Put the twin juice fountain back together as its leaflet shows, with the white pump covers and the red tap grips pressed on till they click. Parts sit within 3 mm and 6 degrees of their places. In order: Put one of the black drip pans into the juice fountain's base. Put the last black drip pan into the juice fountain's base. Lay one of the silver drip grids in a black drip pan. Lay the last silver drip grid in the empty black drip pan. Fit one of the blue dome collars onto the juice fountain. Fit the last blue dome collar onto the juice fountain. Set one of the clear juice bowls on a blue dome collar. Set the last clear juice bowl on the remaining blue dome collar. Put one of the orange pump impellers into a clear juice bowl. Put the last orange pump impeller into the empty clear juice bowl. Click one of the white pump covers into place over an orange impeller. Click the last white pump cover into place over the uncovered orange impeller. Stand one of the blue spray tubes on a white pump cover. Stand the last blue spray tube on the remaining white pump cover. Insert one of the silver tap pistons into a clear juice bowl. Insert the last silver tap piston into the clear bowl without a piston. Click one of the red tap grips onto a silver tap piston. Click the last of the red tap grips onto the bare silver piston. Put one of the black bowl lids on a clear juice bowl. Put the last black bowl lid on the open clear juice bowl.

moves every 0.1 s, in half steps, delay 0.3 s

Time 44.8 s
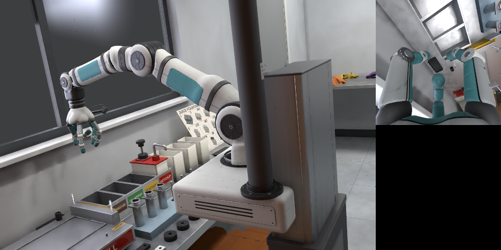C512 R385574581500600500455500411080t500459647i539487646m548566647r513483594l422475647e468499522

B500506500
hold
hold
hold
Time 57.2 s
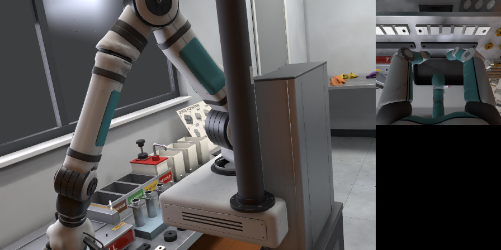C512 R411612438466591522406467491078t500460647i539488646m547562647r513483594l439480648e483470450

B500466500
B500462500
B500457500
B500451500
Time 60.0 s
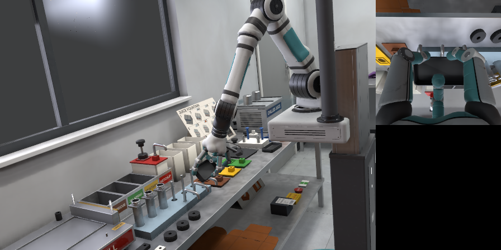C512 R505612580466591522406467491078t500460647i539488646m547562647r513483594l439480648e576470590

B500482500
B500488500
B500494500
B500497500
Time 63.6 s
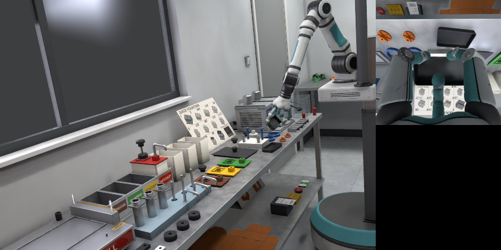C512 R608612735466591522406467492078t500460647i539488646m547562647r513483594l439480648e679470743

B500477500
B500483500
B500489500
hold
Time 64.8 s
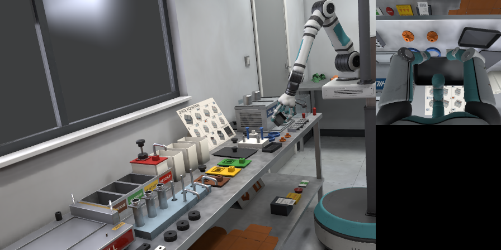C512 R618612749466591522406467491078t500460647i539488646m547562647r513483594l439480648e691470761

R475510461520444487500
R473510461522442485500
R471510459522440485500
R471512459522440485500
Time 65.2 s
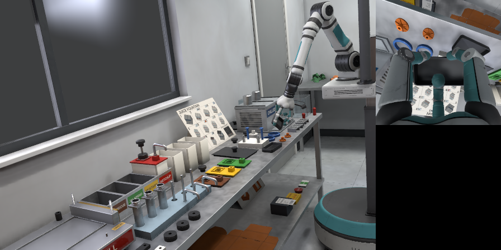C512 R614614743466591523411477460078t500460647i539488646m547562647r513483594l439480648e688473757

R473512459522440487500
R473510459520440487500
R473510459520442485500
R471510459522442485500
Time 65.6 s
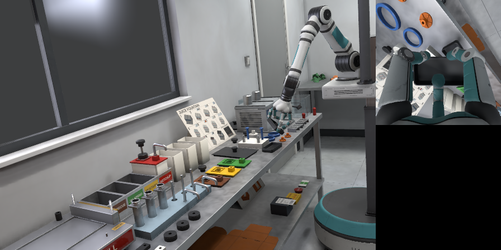C512 R607617734467591523437496423078t500460647i539488646m548562647r513483594l439480648e683478752

R471510459522440487500
R473510459522440487500
R473510459522440487500
R471510459522440485500
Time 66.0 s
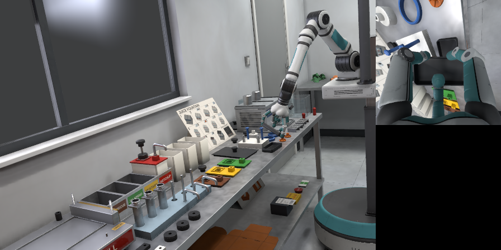C512 R600620724467592522477515404078t500460647i539488646m548562647r513483594l439480648e678484747

R471510459522442485500
R473510459522442487500
R473510459522440487500
R473510459520440485500
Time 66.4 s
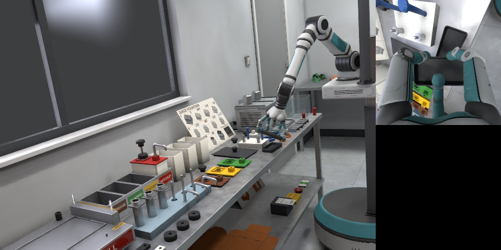C512 R594623715467591523523531408078t500460647i539488646m548562647r513483594l439480648e674490742

R471510459522440485500
R471510459522440487500
R473510459522440487500
R473510459522442487500
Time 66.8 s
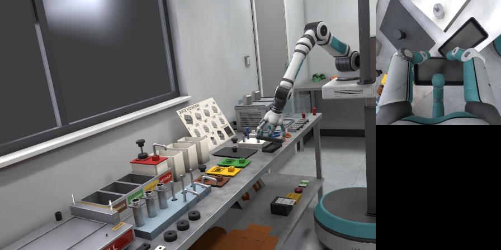C512 R587625706466592522563539433078t500460647i539488646m547562647r513483594l439480648e670498737

R473512459520442487500
R475514463520446487500
R479520471516456490500
R485530478512468492500
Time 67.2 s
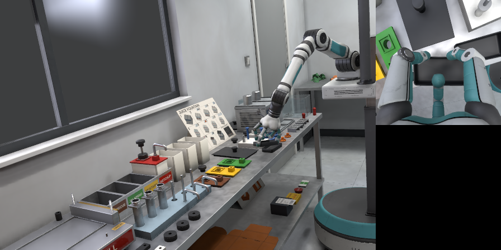C512 R581628696466591523588539475078t500460647i539488646m547562647r513483594l439480648e667507732

R494538488506482496500
R500542496
R502540500
R502534502
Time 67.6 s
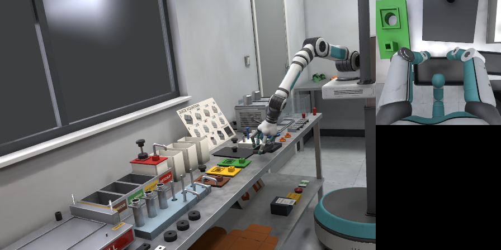C512 R576634690467591523594533507078t500460647i539488646m547562647r513483594l439480648e664518728

R502520502
hold
hold
Rt500487500i512496500m503504500r499501510l490497500
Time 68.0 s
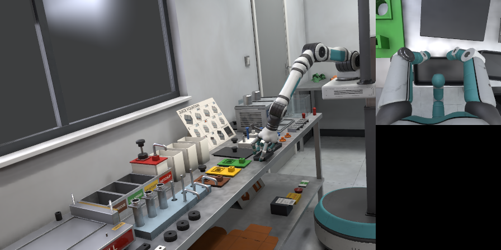C512 R576643690466591523594533508078t500460647i539488646m548562647r513483594l439480648e663524727

Rt500483500i514495500r498502511l488496499
Ri514495500r498502511l486495498
Rm502504500r499502509l484496497
Rm502504500r499501508l488497498
Rr500501507l495499501
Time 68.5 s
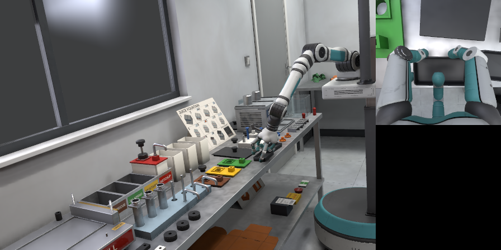C512 R576643690466591522594533507085t500450647i546485647m549564648r512483600l435478648e663525727

Ri501500500m500503500
Rm498501499
Rl503501503
Rm498502498l504501503
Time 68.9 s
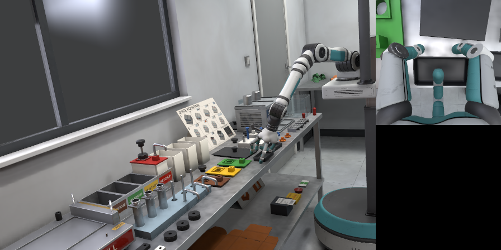C512 R576643690466591523594533508091t500443647i554482647m552567648r511485610l420474646e662525727

Rm498500498l505501503
Rm498498500l506501502
R500498502502500500500m500497501l506502501
R500478504l502501499
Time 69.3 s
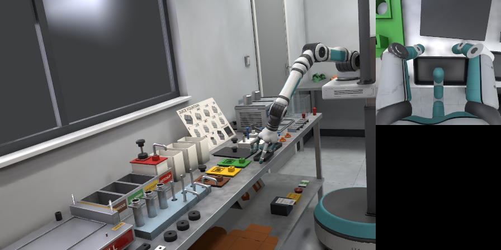C512 R576643690466591522594533508091t500443647i554482647m550568647r511485612l421474648e663525727

R502456504l498500497
R502440500498506500500m500500501l496499497
R504442500496512502500m500501500l496499498
R504456500488528504500m499502500
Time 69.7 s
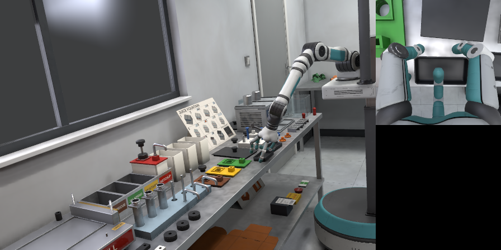C512 R576639690466591522594533508090t500443647i554482647m550566647r511485612l425475649e663521727

R504472500482544506500
R504482500478556507500
R504486498476560507500
R504488498476562507500
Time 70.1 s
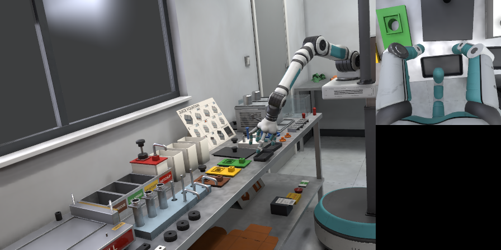C512 R576630690467592521593535491090t500443647i554482647m549567647r511485612l421474647e665516729

R506488500476564507500
R506490500476564507500
R506490500478564505500
R504490498480564505500
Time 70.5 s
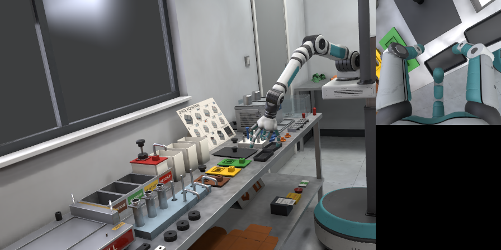C512 R577627689472594519576534445090t500443647i554482647m549567647r511485612l421474647e665514730

R504492498480562505500
R506494500480564505500
R506492500480564505500
R504492500482564502500
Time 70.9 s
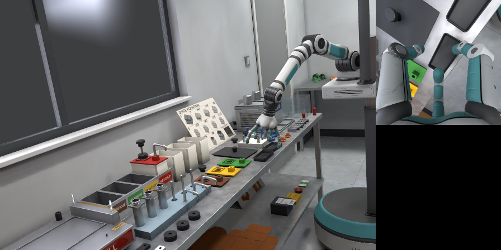C512 R578626688476596516539525411090t500443647i554483647m549567647r511485612l421474647e664514731

R506494498482564502500
R506494498484564502500
R504492498484566500500
R504494500484566500500
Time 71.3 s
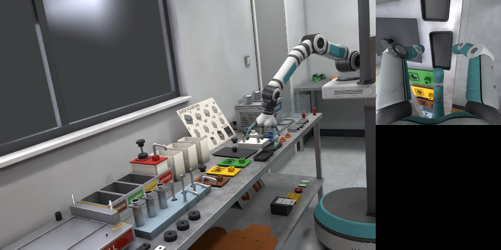C512 R579625688481597513491511401090t500443647i554482647m549567647r511485612l421474647e664513732

R506496500486566500500
R506494500488566500500
R506494500488566500500
R506494500488566498500
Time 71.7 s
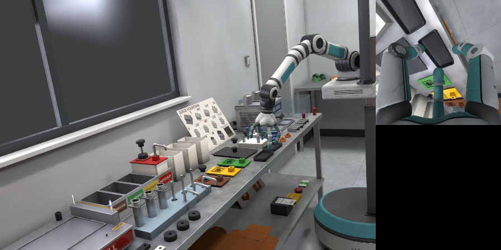C512 R580624687486599509439499421090t500443647i554482647m549567647r511485612l421474647e663513733

R504494500488564498500
R504496498490562498500
R506496498492558498500
R506496500494544498500
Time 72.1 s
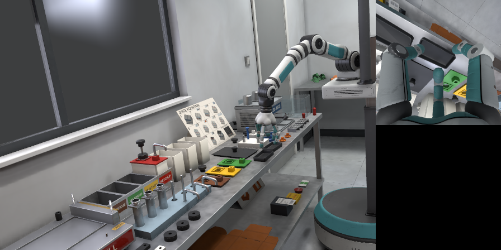C512 R581623687490599507411495454090t500443647i554482647m549567647r511485612l421474647e662514734

R504496500496530498500
R502496500498516500500
hold
hold
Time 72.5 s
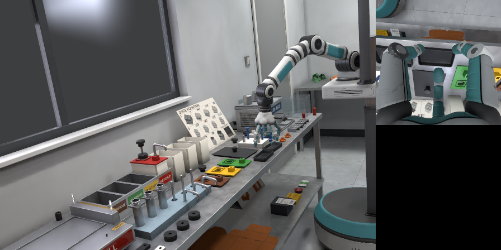C512 R581623687494600504401494491090t500443647i554482647m549567647r511485612l421474647e662514734

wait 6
Rt500523500i488504501m493490502r496506511l513505502
Rt500517503i492502503m488483503r493509514l519507503
Rt500517502i492502503m488483503r493510514l520507503
Rt500519499i491503502m490486501r492511513l517505501
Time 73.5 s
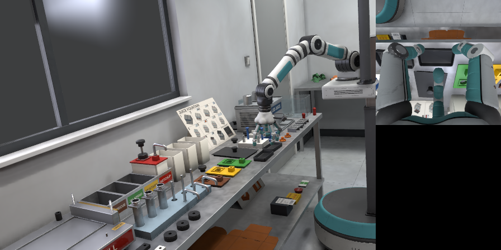C512 R581623686494600504400494496090t500443647i554482647m549567647r511485612l421474647e662514734

Rt500520498i489504501m493491500r491512513l512504500
Ri488504500m495493499r491512512l509503499
Rt500507499i487504499m496494498r491511509l507502498
Ri487504498m497495498r492511507l506502498
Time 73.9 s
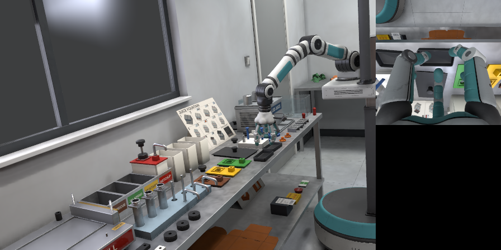C512 R581623686494600504400494496054t500464649i545485650m537551650r504495627l441481650e662514734

Ri487504498m497496498r492510505l504501498
Ri489504497m498497498r492511504
Rr493511503
Rr492511503
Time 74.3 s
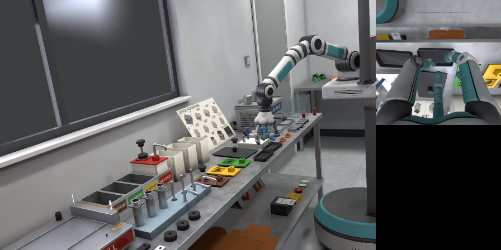C512 R581623686494600504400494496039t500480647i530490649m531542648r494508640l451484648e662514734

R502498502500498500500r492511503
R502498504500488498500i499500500r492511502
R502498506500478498500r493510502
R500498508500462498500
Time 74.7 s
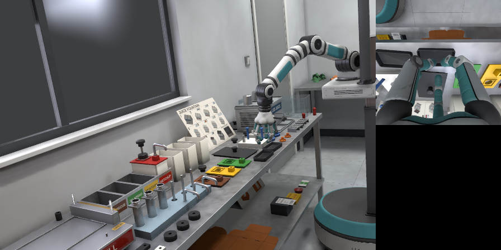C512 R581623686494600504400494496047t500480647i520494646m529539646r485520644l453485647e662514734

R500498508500450498500
R498498510502442496500r499501500
R498496512502438496500
R500498512500438496500
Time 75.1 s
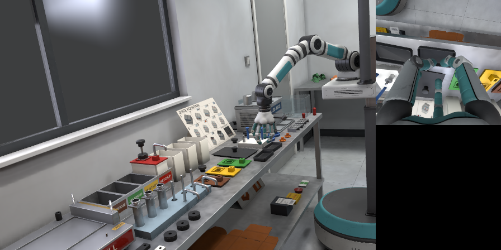C512 R581623687495600503402496479056t500480647i519494646m529539646r477532647l453485647e661514735

R500498510500438496500
R498498510500436496500
R498498512500436498500
R500498512500438498500
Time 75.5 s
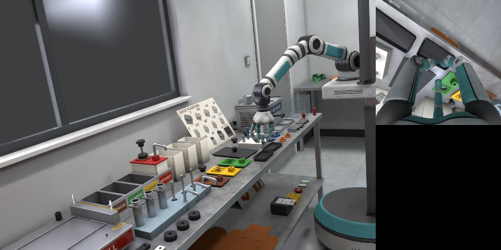C512 R580623689496600502422498438057t500480647i519494646m529539646r476533647l453485647e660514736

R500496512500438498500
R500496510500440498500
R500498510500446498500
R500498508500460498500
